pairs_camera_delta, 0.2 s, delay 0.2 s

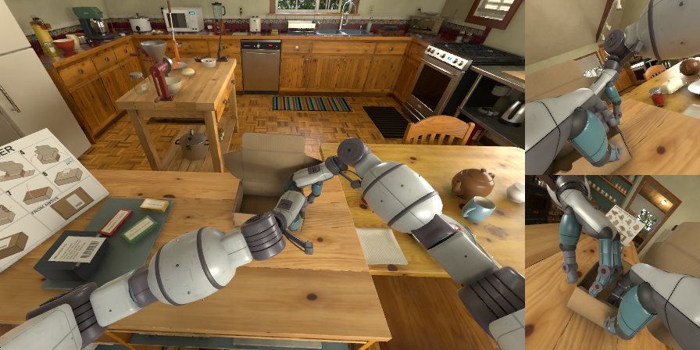R 132 94 793, -13 74 66, -99 -17 -1, 26, tips 21 34 153, 30 81 155, 6 81 155. L 116 134 714, 29 45 84, -27 88 -38, 37, tips 21 -30 153, 30 -89 155, 6 -85 154. Base. Head 9 41. Camera 649, 0 -75 -66

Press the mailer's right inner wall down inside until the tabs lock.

R: position x=+0 y=-1 z=+3 rotation rx=-0.1 ry=+0.0 rz=+0.0 grip=-15 thumb thumb_x=+2 thumb_y=+4 thumb_z=+0 index index_x=+0 index_y=+0 index_z=-1 middle middle_x=+0 middle_y=-1 middle_z=+0 | L: position x=-1 y=+5 z=+6 rotation rx=-1.4 ry=-1.3 rz=+0.8 grip=-15 thumb thumb_x=+0 thumb_y=+0 thumb_z=+0 index index_x=-1 index_y=+9 index_z=+0 | base forward=+0 left=+0 turn_left=+0.0
